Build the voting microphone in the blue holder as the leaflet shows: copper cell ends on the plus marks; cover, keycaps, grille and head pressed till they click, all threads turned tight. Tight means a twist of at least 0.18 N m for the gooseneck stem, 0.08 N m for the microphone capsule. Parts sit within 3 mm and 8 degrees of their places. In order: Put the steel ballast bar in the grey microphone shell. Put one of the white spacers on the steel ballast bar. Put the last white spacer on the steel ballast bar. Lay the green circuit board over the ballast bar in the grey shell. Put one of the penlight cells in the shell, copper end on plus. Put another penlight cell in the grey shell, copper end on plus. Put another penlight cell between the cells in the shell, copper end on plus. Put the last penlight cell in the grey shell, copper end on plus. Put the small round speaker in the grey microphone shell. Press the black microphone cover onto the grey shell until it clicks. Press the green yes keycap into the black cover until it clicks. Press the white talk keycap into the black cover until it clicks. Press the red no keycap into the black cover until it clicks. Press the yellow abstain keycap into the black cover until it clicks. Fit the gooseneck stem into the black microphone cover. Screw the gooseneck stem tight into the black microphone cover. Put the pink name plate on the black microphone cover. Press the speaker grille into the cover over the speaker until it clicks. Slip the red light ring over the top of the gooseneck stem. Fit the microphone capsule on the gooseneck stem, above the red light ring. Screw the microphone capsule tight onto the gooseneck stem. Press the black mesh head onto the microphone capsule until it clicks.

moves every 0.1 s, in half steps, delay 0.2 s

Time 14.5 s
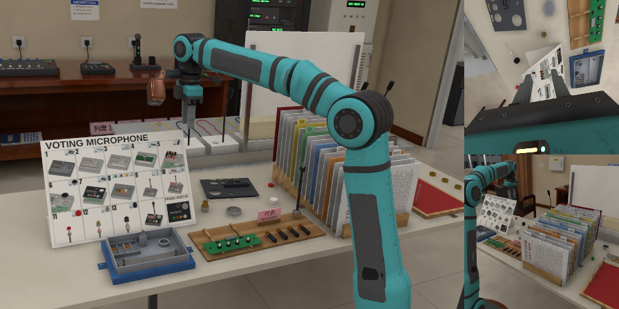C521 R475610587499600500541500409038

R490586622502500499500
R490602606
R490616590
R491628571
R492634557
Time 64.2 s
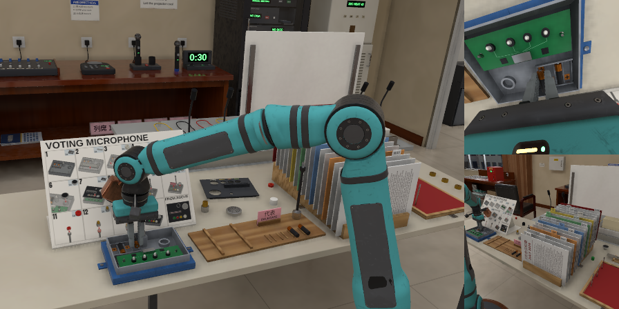C521 R448675517500600500409500460013

R502510499
R502508499
R502506499
hold
hold
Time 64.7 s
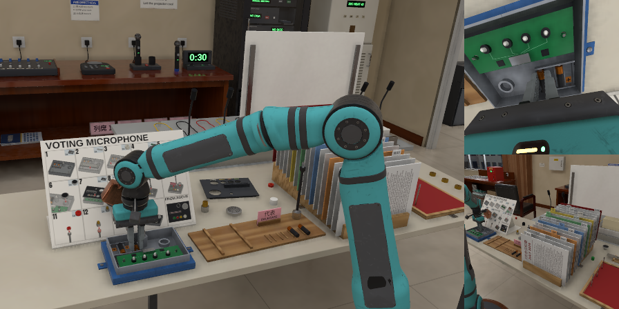C521 R448677517500600500409500460013

hold
R502498499500500500510
R502498499500500500505
hold
hold
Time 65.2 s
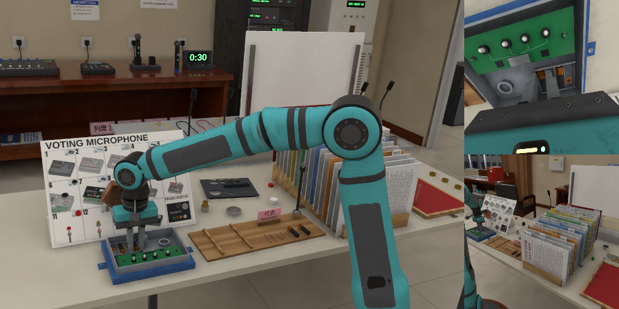C521 R448678517500600500409500460020

R502494499
R502482499
R504464498
R509438500
R521420505
R561430519
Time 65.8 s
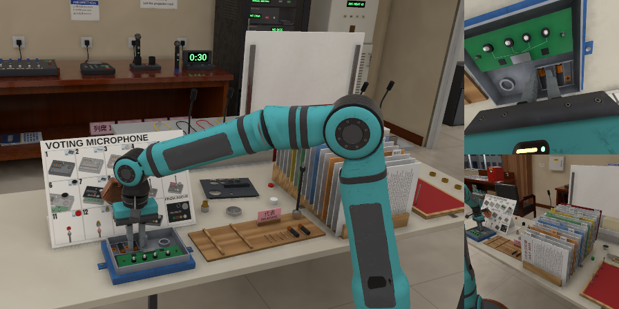C521 R448675517500600500409500460018

R602454533501498497500
R632478541
R641490545503498496500
R644496546
R644498546502498495505
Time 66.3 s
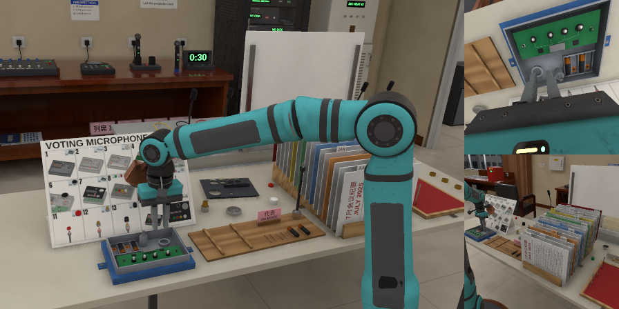C521 R467663523501600501409501459018

R644498546502498495500
R644498546503498494500
R646498545
R646498545503500494500
R646498545503498494500
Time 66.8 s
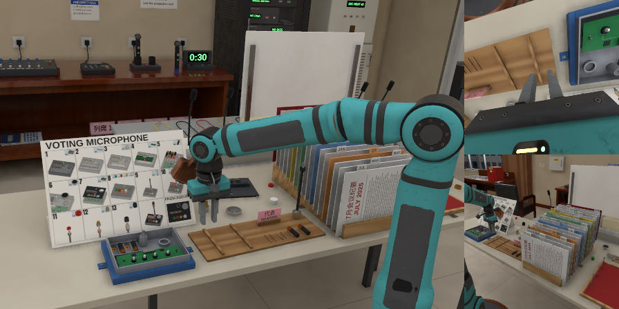C521 R496663533504600501409504458023

R645498548503498494500
R645498548503498494500
R645498548
R644498546503498494500
R644498546
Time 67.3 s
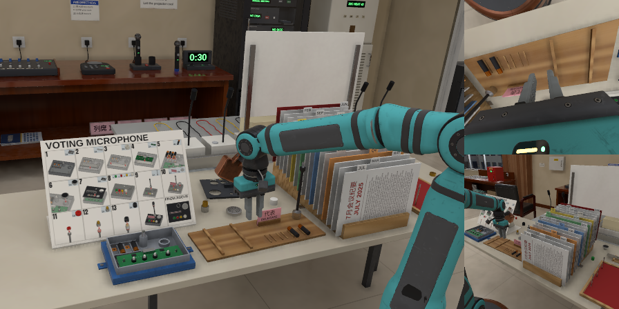C521 R532663545507600503410508457023

R639504545504498495500
R628514542504498495500
R600528532
R572540522
R539542513
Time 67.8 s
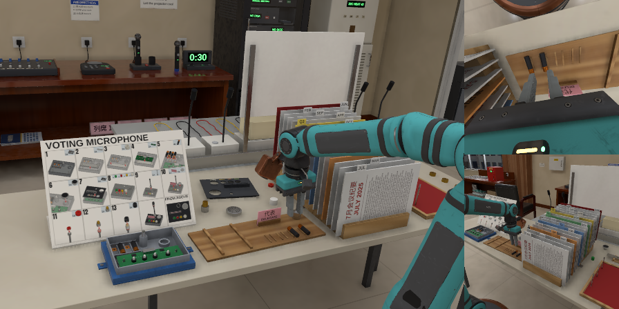C521 R563665555509599505411510456023

R517534506
R504518503501500497500
hold
R501500497
hold
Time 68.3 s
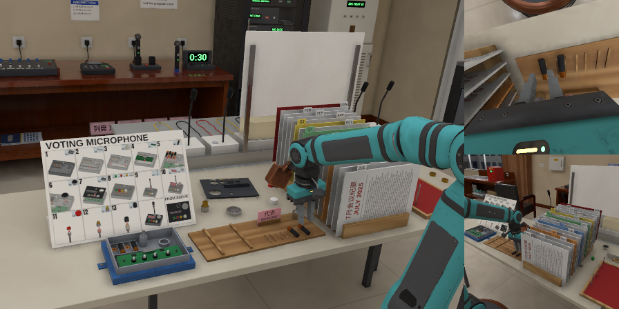C521 R570672557511599505411512456023

hold
hold
hold
R499498498
hold
R499500498
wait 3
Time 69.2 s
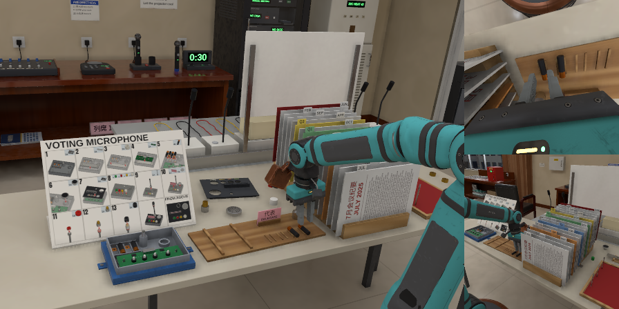C521 R570673557511599505411512456023

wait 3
R500516500
R500532500
R499536498
R501526497
R501512497
R502504499500502500486
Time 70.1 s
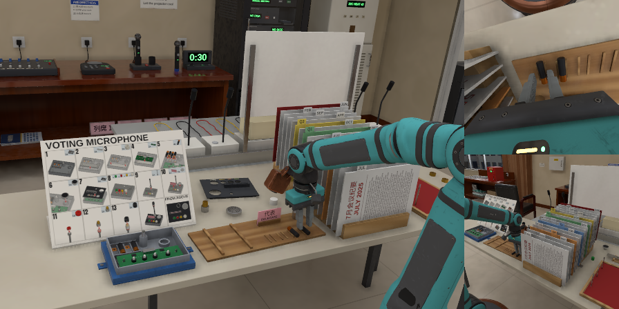C521 R569677557511599505411512456023

hold
hold
hold
R499496498501500502495
R499482498501500502504
R496464497
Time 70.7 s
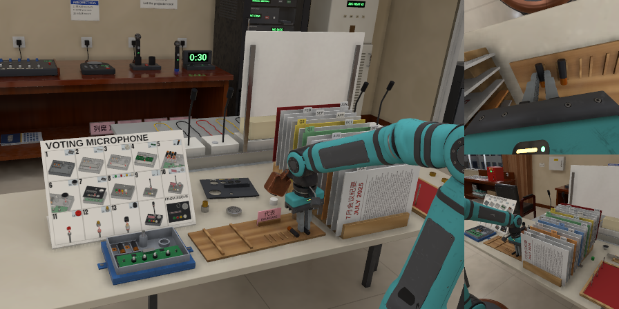C521 R569679557511599505411512457013

R482440492
R460424485
R424422473
R392432466498500501500
R368450459497500504500
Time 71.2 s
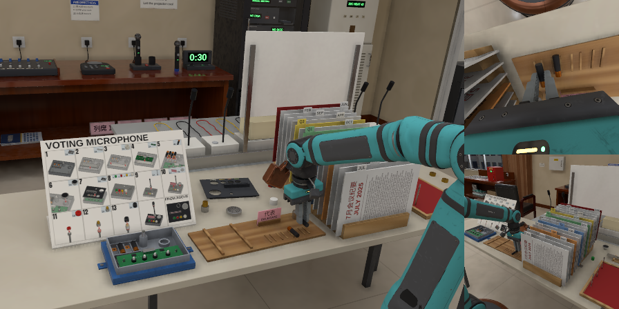C521 R566670556511599506411512457013

R359466455
R354480450497502506500
R352490451497502506500
R352496451497502506500
R352500451497502506500
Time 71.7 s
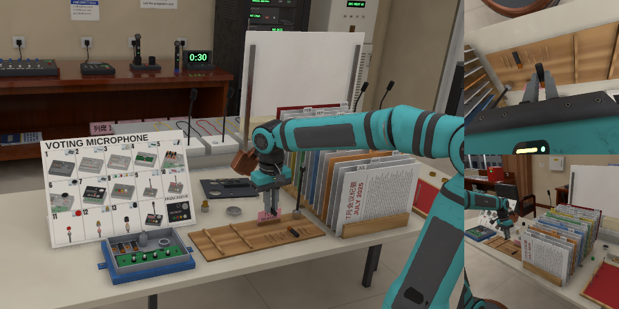C521 R538659548510599505410511457013

R351500449497502506500
R350500452497502506500
R350500452497500506500
R352500451497500506500
R354500450497502506500
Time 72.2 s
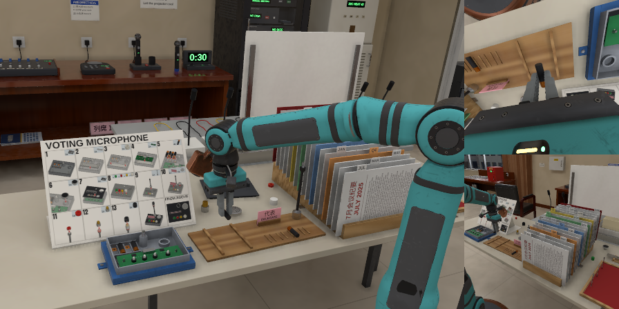C521 R504659537506600503409507458013

R354500450
R352500451497502506500
R353504453
R360514454
R372528458497500504500
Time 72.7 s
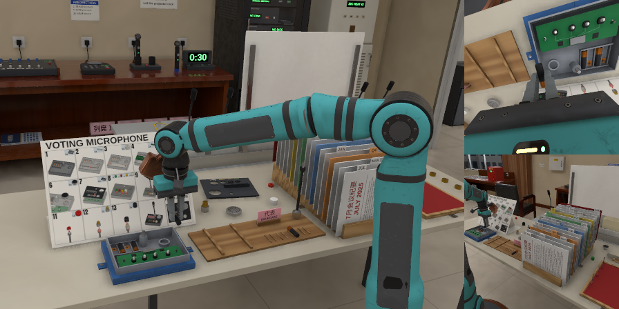C521 R470659526503600502409503459013

R402544467
R436554478
R468550488
R488538495
R499520498
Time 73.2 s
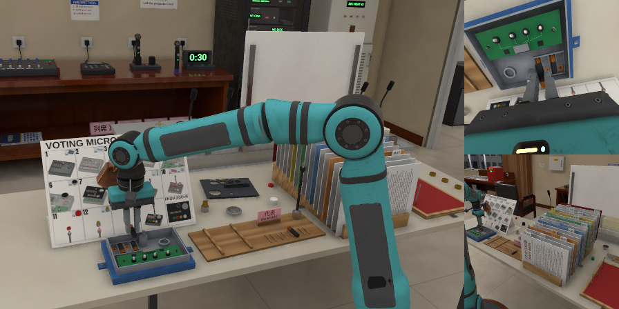C521 R444666518501600500409501459013

hold
R502498499
hold
hold
hold
R502498499
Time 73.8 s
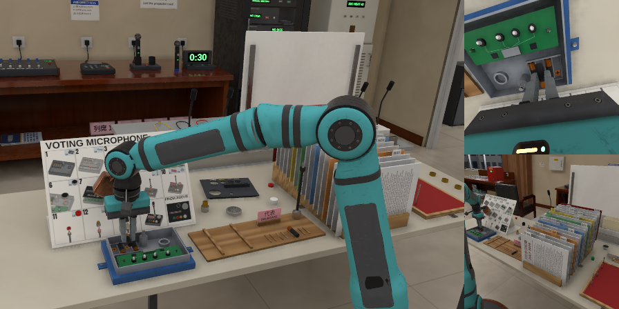C521 R442672517501600500409501459013

hold
hold
hold
R502496499
hold
R504496498
R504496498
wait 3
R502502499501502502500
R502506499
R502508499
R502508499
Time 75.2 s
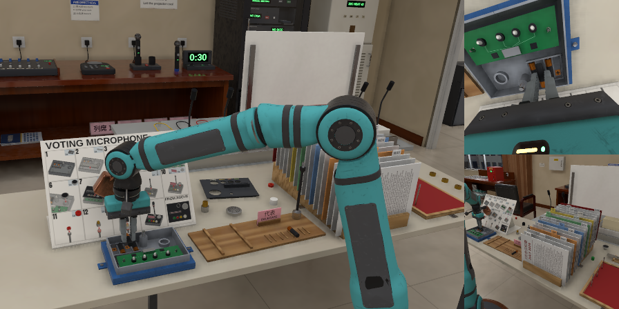C521 R443672517500600500409501459013

R502510499
R504510498
R504510498
R502508499
R502506499
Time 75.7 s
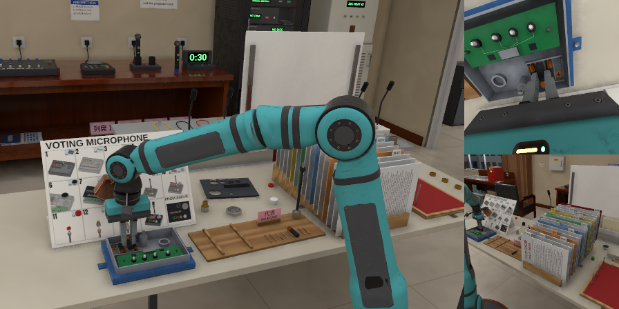C521 R443675518500600500408500460013

R502504499
hold
hold
hold
hold
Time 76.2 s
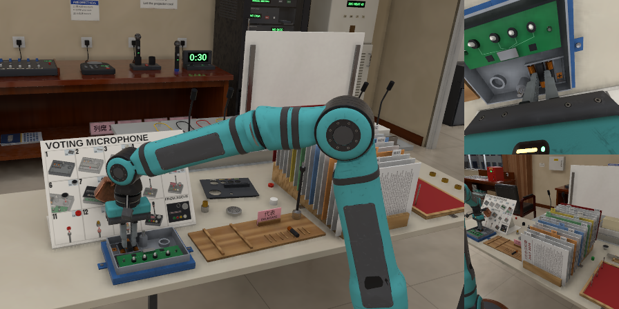C521 R443676518500600500408500460013

R502500499
R500498500
hold
R500500500
R502500499
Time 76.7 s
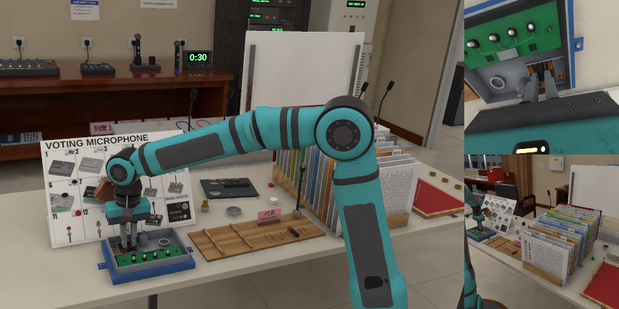C521 R443676518500600500408500460013

hold
hold
hold
R502498499500500500510
R502498499500500500505
hold
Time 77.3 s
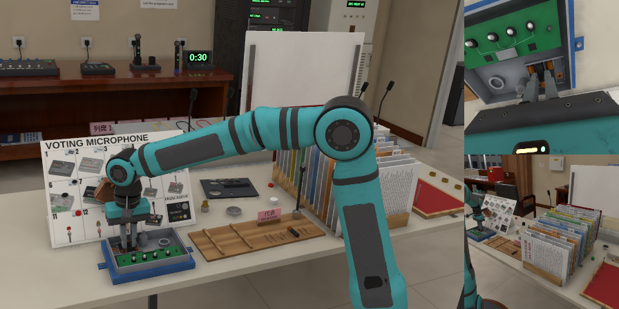C521 R443677518500600500408500460013

hold
hold
hold
hold
hold
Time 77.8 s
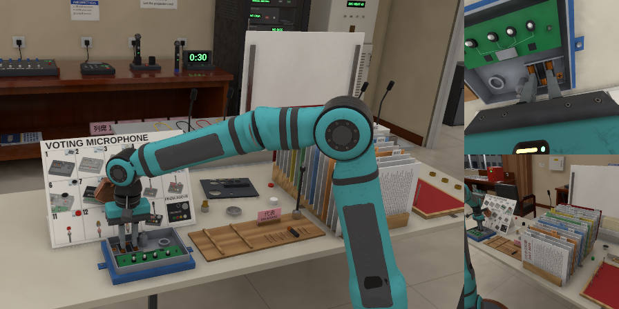C521 R443676518500600500408500460018

R502488499
R502474499
R511452499
R524434498
R555428500
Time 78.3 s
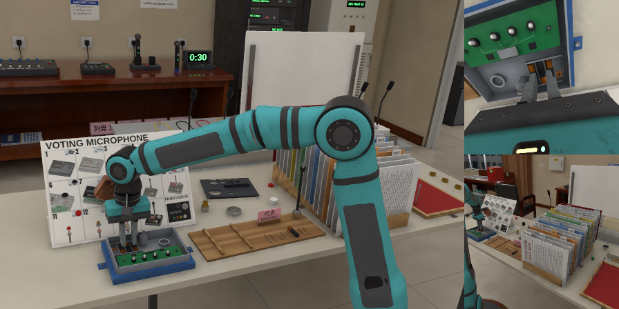C521 R442674518500600500408500460018

R592438502500498500500
R624456505
R641474507
R645486511
R645494514
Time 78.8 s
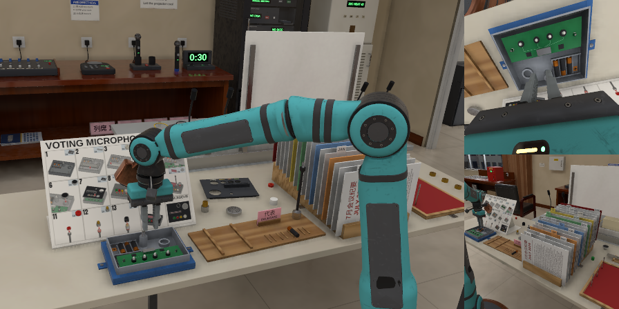C521 R460661519500600500409500459018

R645496518500498500520
R645498523
R644498530
R643498536
R639498542501498497500
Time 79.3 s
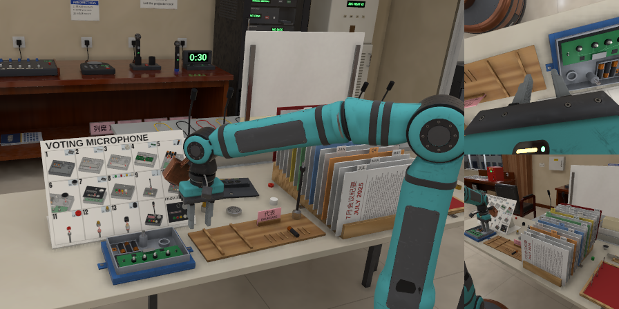C521 R490661522499600500409499458038

R638498547
R637498555
R637498559502498499500
R633498564
R631502567
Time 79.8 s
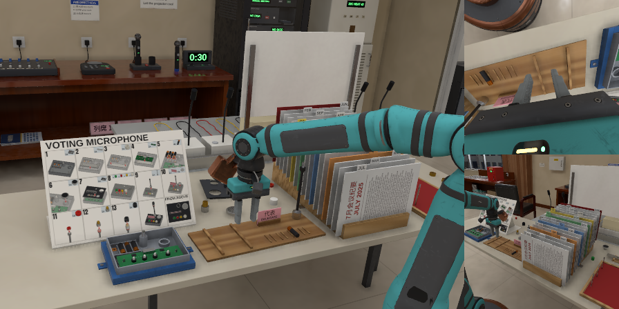C521 R525661534499600499410499457038

R624508569
R616520566
R596534554
R570548539
R540550523
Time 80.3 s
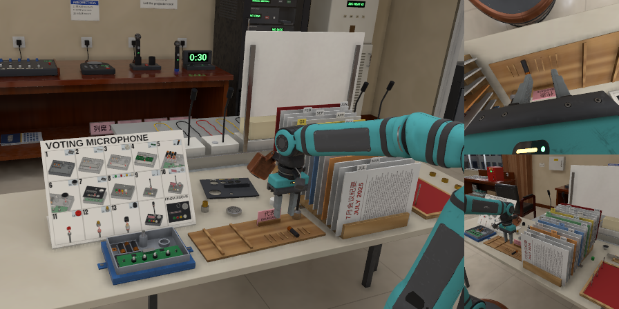C521 R553663549499600500410499457038

R518540513
R507526505
R503512501502498499500
hold
hold
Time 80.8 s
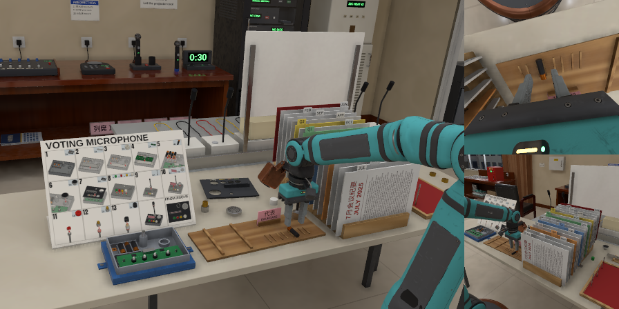C521 R560672553500600500410500457038

hold
hold
hold
R499498498
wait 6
R500518500
R502536499
R502540499
R501528497
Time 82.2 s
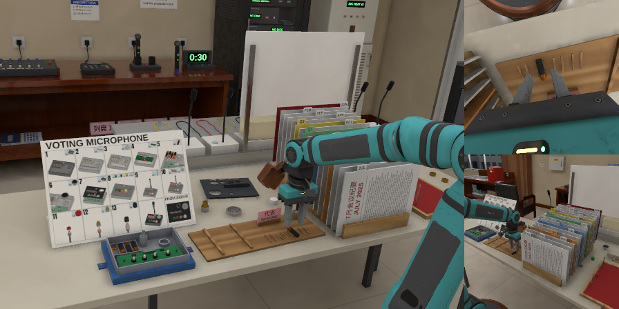C521 R560673553500600501410500456038

R501512497500500500500
R501504497500500500471
hold
hold
hold
